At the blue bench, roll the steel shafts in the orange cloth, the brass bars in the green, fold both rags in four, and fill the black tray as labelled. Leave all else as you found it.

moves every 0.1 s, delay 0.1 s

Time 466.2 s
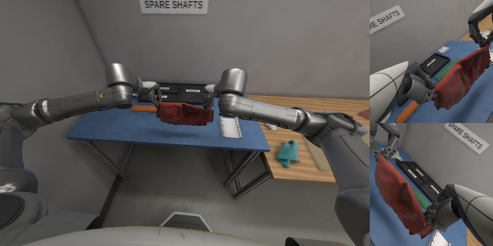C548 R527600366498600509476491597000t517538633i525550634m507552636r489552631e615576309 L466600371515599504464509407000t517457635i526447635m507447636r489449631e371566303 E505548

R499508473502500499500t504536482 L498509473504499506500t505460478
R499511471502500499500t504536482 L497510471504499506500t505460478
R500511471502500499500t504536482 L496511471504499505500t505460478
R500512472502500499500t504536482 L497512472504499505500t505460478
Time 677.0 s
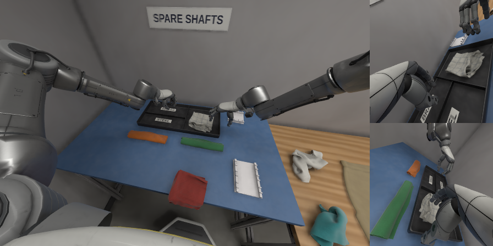C546 R550626373495600502411495545085t510500634i525602635m507602635r489603632e605516306 L477623403506598519428518433021t515468634i525431635m507430635r489430631e396534329 E512546

R493502503500499499500t501507500i500493500m500493500r500494500
R487505508500497499500t502510500i500490500m500490500r500490500
R481507512500496499500t500502500i500499500m500499500
R478508514500495499500t501512500i500494500m500497500r500493500e473515517
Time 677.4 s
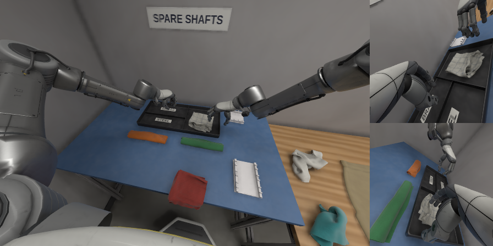C546 R545628376496600501409496542069t512508634i525593635m506594635r489593632e598518310 L477623403506598519428518433021t515468634i525431635m507430635r489430631e396534329 E512546

R477509514500495499500t500501500i500498500r500499500e475518516
R478509514500495499500t501503500i500495500m500495500r500498500e476522516
R478509514500495499500t500506500i500496500m500498500e476522514
R478508514500495499500t501521497i500489499m500495499e476524513
